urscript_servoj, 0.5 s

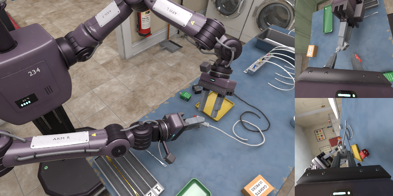R joints 95 -11 -110 59 3 2 -154, 584 363 103, 33 92 -22, -25 -14 -96, 20. L joints -30 133 7 74 -23 67 34, 581 415 119, 23 -52 -82, -93 12 -34, 46. Torso joints 575. Camera 757 0 642, -51 43 -75, 66 75 -2
servoj([1.6621, -0.1996, -1.9158, 1.0283, 0.0563, 0.0336, -2.6961]) # right
rq_move(208) # right
servoj([-0.5265, 2.3290, 0.1219, 1.2863, -0.4003, 1.1666, 0.5994]) # left
rq_move(149) # left
set_torso([0.575])

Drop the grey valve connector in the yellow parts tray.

rq_move(255) # right
servoj([-0.6159, 2.3691, 0.1336, 1.1701, -0.2270, 1.2877, 0.3882]) # left
